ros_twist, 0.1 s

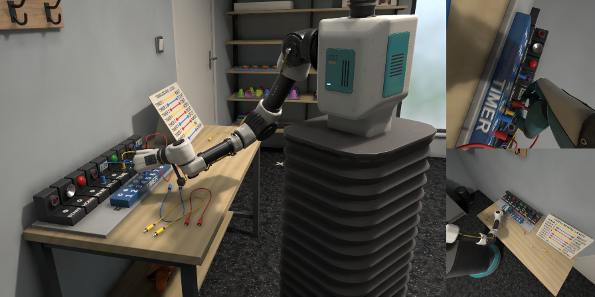R 414 -611 797, -4 -90 -43, 100 -5 3, 1, tips 18 36 106, 19 57 107, 7 45 63, -10 43 56, -22 42 51. Base. Camera 857 575 1307, -54 -77 -34, -81 58 -3

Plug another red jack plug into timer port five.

twist: {linear: {x: -0.003, y: 0.003, z: -0.021}, angular: {x: 0.00, y: 0.00, z: 0.00}}
gripper: {position: 0.000}
thumb: {thumb_x: 0.000, thumb_y: 0.000, thumb_z: 0.000}
index: {index_x: 0.000, index_y: 0.000, index_z: 0.000}
middle: {middle_x: 0.000, middle_y: 0.000, middle_z: 0.000}
ring: {ring_x: 0.000, ring_y: 0.000, ring_z: 0.000}
little: {little_x: 0.000, little_y: 0.000, little_z: 0.000}
cmd_vel: {linear: {x: 0.000, y: 0.000}, angular: {z: 0.00}}
